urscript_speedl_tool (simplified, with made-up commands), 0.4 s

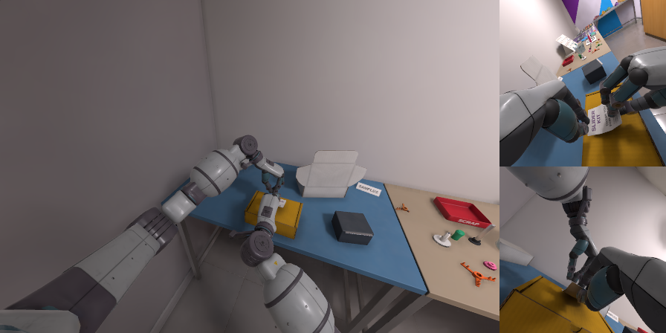R 98 543 539, 31 63 71, 25 -78 58, 0, tips 22 48 152, 29 65 154, 6 66 154. L 108 534 623, 6 100 -1, -100 6 6, 0, tips 21 -49 152, 30 -64 155, 6 -63 154. Base. Head 15 33. Camera 1547, 0 54 84, 100 0 0

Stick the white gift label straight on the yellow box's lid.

right: speedl(in_tool([0.001, -0.023, 0.010, 0.07, 0.00, -0.01]), a=5)
right: rq_move(255)
right: set_thumb([0.000, 0.000, 0.000])
right: set_index([0.000, 0.000, 0.000])
right: set_middle([0.000, 0.000, 0.000])
left: speedl(in_tool([0.029, -0.045, 0.056, 0.00, 0.00, 0.00]), a=5)
left: rq_move(255)
left: set_thumb([0.000, 0.000, 0.000])
left: set_index([0.000, 0.000, 0.000])
left: set_middle([0.000, 0.000, 0.000])
set_base([0.000, 0.000, 0.000])
set_head([0.00, 0.00])
